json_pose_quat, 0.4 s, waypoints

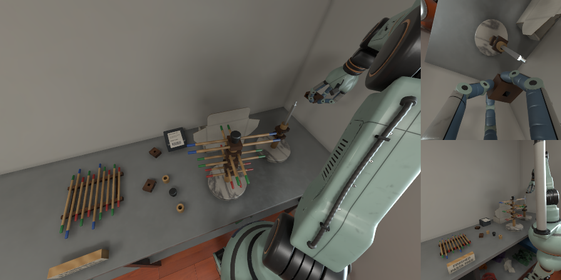R 367 -442 374, 23 -1 -97, 97 -4 23, 23, tips 0 -2 144, 26 13 146, -25 13 146. Base. Head -22 50. Camera 39 181 766, 59 -24 -77, -38 -93 0
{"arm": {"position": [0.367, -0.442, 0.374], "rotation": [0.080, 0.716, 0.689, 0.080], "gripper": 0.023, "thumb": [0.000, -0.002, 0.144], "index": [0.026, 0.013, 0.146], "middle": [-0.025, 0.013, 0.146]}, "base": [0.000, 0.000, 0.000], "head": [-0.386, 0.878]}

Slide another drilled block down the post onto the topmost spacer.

{"arm": {"position": [0.398, -0.386, 0.392], "rotation": [0.088, 0.705, 0.698, 0.092], "gripper": 0.008, "thumb": [0.000, 0.013, 0.134], "index": [-0.001, -0.001, 0.132], "middle": [0.001, -0.001, 0.132]}}
